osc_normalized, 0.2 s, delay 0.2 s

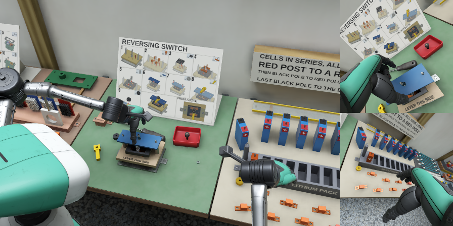R 535 -309 1069, 0 0 -100, 100 0 0, 96, tips 15 -12 123, 21 106 124, 4 106 125, -13 107 122, -28 104 102. L 510 182 982, 2 -3 -100, -90 -44 0, 56, tips 16 1 125, 15 -96 126, 6 -44 74, -10 -40 66, -21 -39 60. Base. Camera -41 -550 1926, 50 52 -69, 68 -73 -5

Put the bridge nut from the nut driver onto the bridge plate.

[0.000, 0.000, 0.000, 0.000, 0.000, 0.000, -1.00, 0.000, 0.000, 0.000, 0.000, 0.000, 0.000, 0.000, 0.000, 0.000, 0.000, 0.000, 0.000, 0.000, 0.000, 0.000, 0.047, 0.074, -0.009, 0.008, 0.011, 0.137, 0.38, 0.006, -0.044, -0.054, 0.007, 0.054, -0.061, 0.000, 0.000, 0.000, 0.000, 0.000, 0.000, 0.000, 0.000, 0.000, 0.000, 0.000, 0.000]
